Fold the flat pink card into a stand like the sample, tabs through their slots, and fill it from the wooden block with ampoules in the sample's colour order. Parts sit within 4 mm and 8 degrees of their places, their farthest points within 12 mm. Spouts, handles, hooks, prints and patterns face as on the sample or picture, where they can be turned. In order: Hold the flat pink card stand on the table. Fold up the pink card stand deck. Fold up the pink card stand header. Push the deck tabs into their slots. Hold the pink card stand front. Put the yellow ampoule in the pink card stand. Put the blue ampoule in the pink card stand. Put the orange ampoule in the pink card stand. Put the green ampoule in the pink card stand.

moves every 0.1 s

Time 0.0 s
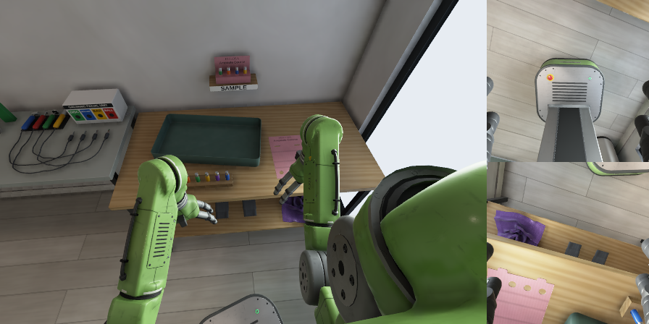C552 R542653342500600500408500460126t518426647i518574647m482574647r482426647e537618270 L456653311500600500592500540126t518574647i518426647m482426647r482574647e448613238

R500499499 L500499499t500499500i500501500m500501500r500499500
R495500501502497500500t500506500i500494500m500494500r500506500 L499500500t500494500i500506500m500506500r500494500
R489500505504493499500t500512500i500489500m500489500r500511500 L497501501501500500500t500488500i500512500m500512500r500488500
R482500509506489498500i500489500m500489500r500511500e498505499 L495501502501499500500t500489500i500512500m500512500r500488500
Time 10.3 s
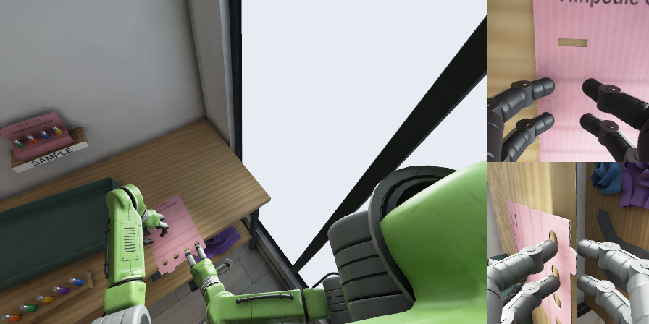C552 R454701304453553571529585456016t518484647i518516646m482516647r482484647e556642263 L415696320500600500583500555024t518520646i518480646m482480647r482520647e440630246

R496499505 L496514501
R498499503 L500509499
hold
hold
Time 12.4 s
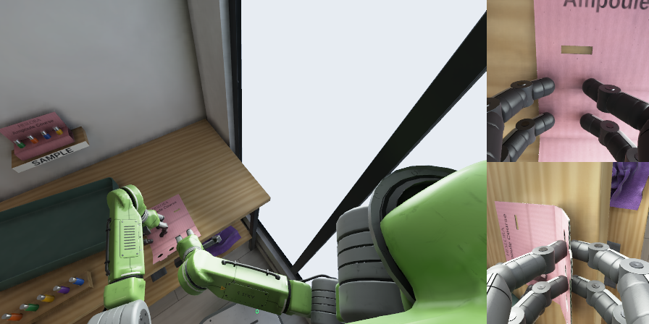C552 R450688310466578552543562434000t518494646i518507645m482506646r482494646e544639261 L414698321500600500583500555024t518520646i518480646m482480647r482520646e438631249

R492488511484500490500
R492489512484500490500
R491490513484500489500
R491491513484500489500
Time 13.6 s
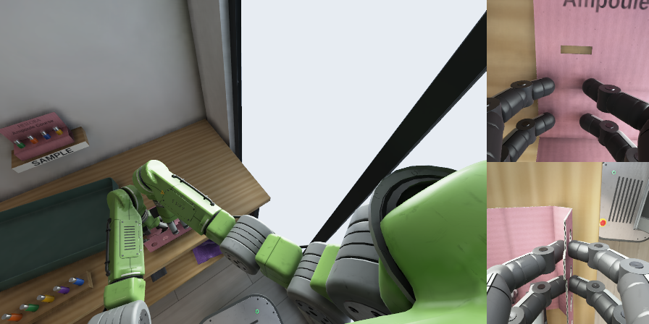C552 R441682323509599486554484417000t519494646i518506645m482506646r482494646e498621289 L414698321500600500583501555024t518520646i518480646m482480647r482519646e438631248

R504513493497500498500
R504504494503500502500 L501502499
R504499493506500504500 L499494501501500500500
R505497492508500504500 L495486507502501501500
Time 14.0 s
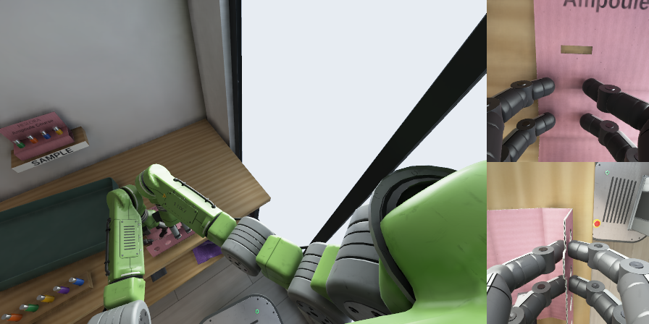C552 R443686320510598484554481418000t519494646i518506645m482506645r482494646e501623286 L414697321500600500583500555024t518520646i518480646m482481647r482521647e438630248

R506497492508500505500 L486486521503501502500m500499500r500500501
R506496492507500505500 L478493533504500503500r500499499
R505496493506500504500 L475498539505500504500r500499499
R504495496506500503500 L477501537505500504500
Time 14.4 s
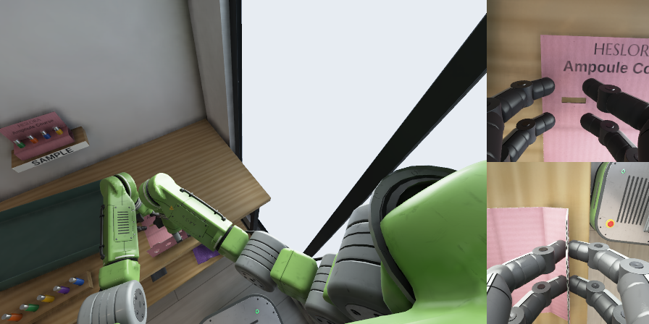C552 R445684317503600495555494416000t518494646i518506645m482506645r482494646e508628280 L406694334496600505584500554024t518520646i518480646m482480647r482520647e434627258

R502494498504500502500 L485508525504500502500
R500492500 L494514511503500501500
R496488506498500499500 L499511502
R491483514495500497500
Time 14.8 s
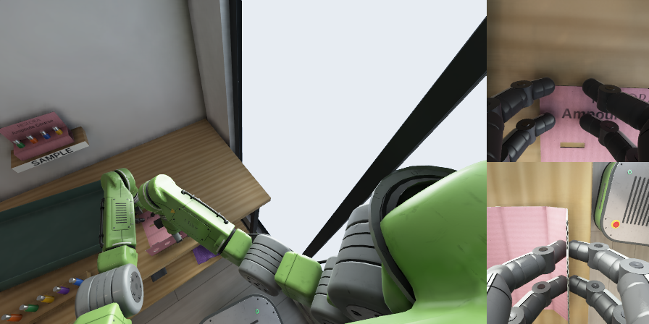C552 R444681318502600497555497416000t518494646i518506645m482506645r482494646e509627279 L401698341494599508584500554024t518520646i518480646m482481646r482520646e432626264

R485477523492500495500
R480475530491500494500
R477477535491500494500
R477482535491500494500i500485493m500483492r500518490 Lm500499501r500501501
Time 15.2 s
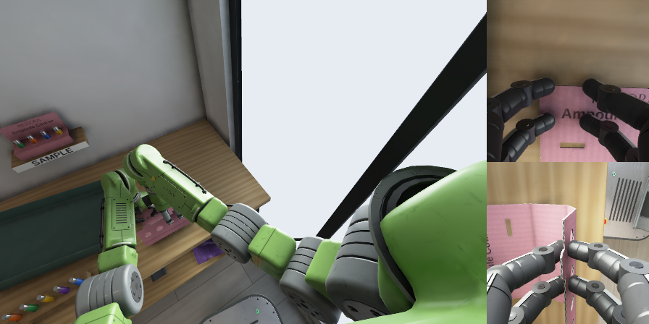C552 R437672329511598484554481418000t519494646i518506645m482506645r482494646e493613294 L401698341494599509584500554024t518520646i518480646m482480646r482519646e432626264

R481486530493500496500
R486489522496500498500
R497495504501500501500
R508500487504500503500
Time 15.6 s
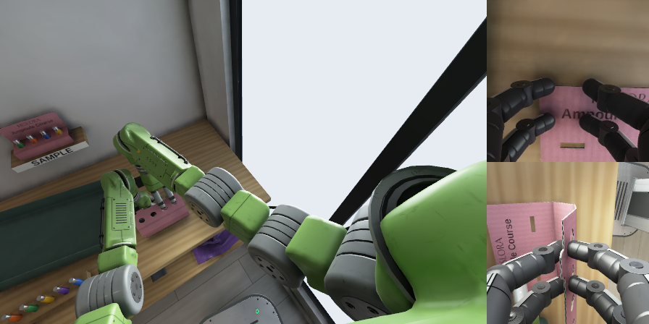C552 R432668338515596477553473419000t519494646i518506645m482506646r482494646e483602304 L402698341495599509584500554024t518520646i518480646m482480646r482519646e432626263

R515506476506500504500
R516508474508500505500 L501502499r500502501
R517510475509500506500 L497493507499500500500
R515511476510500506500 L495484518498500499500r500502501
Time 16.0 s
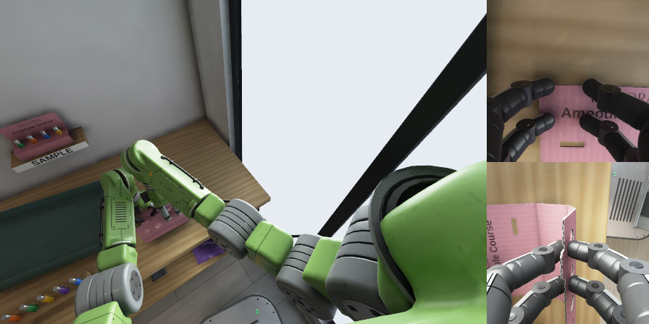C552 R437671328508599488554485417000t518494646i518506645m482506646r482494646e495615292 L401697342495600508584500554024t518520646i518480646m482480647r482520647e431625266

R515513477510501506500 L499483532496500497500
R516516477511500507500 L506488538494500496500r500499500
R516518479511500508500 L514491530494500497500
R514519480511500508500t500510495i500489495m500487494r500514492 L519492518496500497500
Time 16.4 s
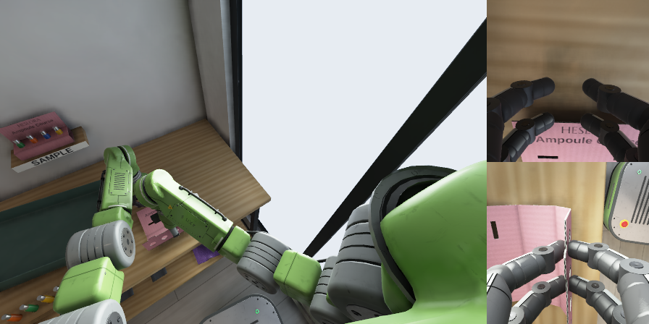C552 R444678319498600504554505416000t518494646i518506645m482506646r482494646e511628277 L403692355499600500584501554024t518520646i518480646m482480647r482520647e427611284

R511517482511500507500t500503499i500496499m500495498r500505498 L514495507498500498500
R509514486510500506500t500499500i500501500m500501500r500499500
R505507492506500504500t500499500i500501500r500499500
R501499497t500498500i500502500m500502500r500499500 L500499499
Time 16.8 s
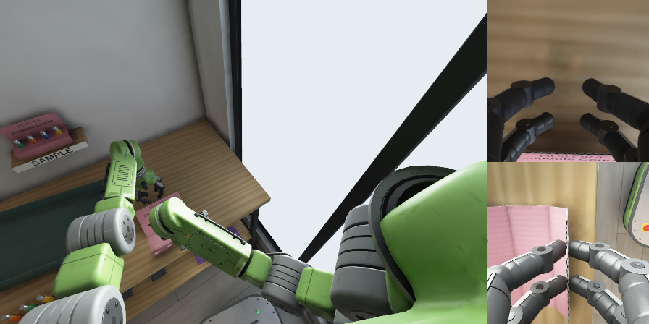C552 R447684314489598518553521418000t519492647i518508646m482508646r482492647e522634270 L406691358501600498584500554024t518520646i518480646m482480647r482520647e427608288

R501489498503500502500t500498500i500502500m500502500r500498500
R504482495506500503500t500494500i500506500m500506500r500494500
R506483490508500505500t500489500i500512500m500511500r500488500
R506488485510500507500t500487500i500513501m500513500r500487500
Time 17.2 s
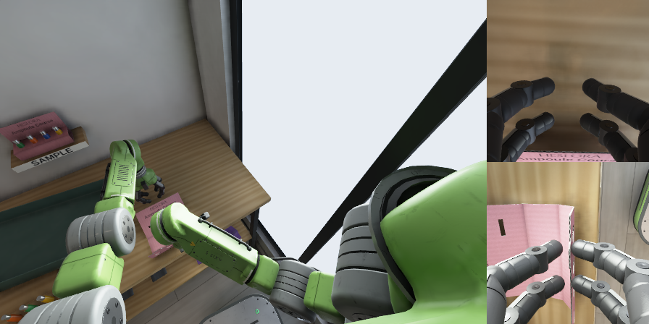C552 R448678312484596525552530420011t518486647i518513646m482513646r482487646e527634266 L406691357501600498584500554024t518520646i518480646m482480647r482520647e428608287

R506498479513500508500
R506508476515500509500
R505514477516500510500
R504516481516500511500
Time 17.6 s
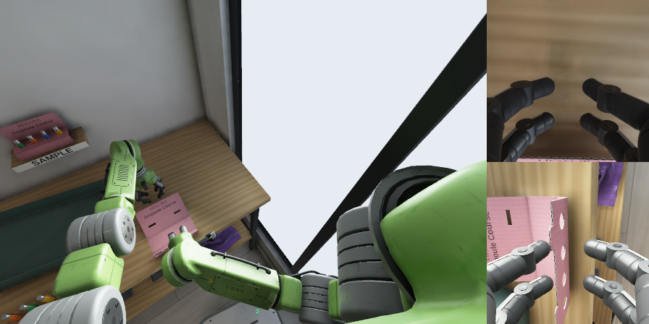C552 R449680304472585544547552429030t518477647i518522646m482522646r482477647e541638261 L406691358501600498584500554024t518520646i518480646m482480647r482520647e427608288

R502517489513499509500
R500516496509499507500
R500510499505500504500
hold
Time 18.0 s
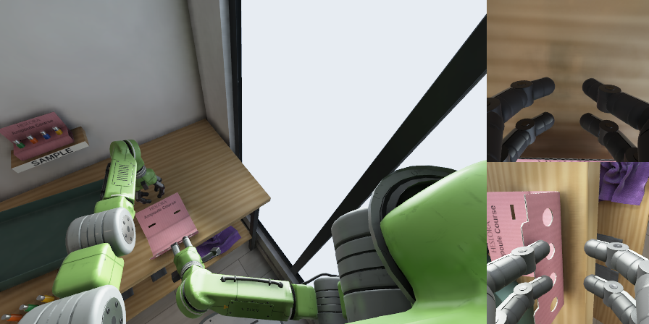C552 R449685302464574556541567438030t518477647i518523646m482523646r482477647e549639261 L406691358501600498584500554024t518520646i518480646m482480647r482520647e427608287

hold
hold
R498507502502500502500 L506498489
R496512505504500503500 L512497480500499500500
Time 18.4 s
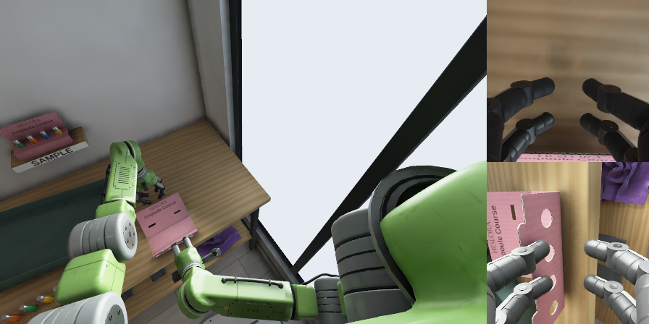C552 R449688303463573558540569439030t518477647i518523646m482523646r482477647e549640261 L408691355501600498584500554024t518520646i518480646m482480647r482520647e428610285

R495507507502499501500 L511494481
R495498508499499499500 L508489487
R493494511496500498500 L507486489
R492495513495501497500 L508484487
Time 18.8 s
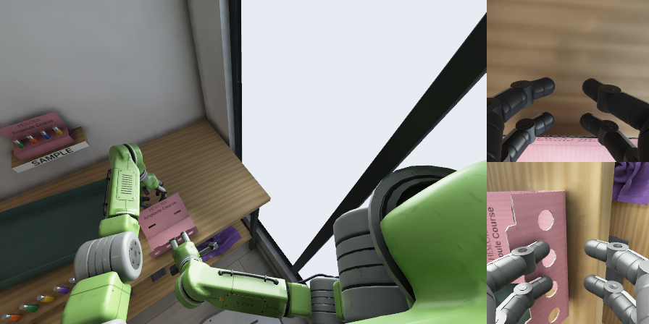C552 R446687307463575555541566437030t518477647i518523646m482523646r482477646e546640261 L411686350501600498583500555024t518520646i518480646m482480647r482520647e431615278

R491495514495500496500 L510483484
R490497514494500496500 L512484481
R490499514494500496500 L513486479
R491501513494500496500 L514489479
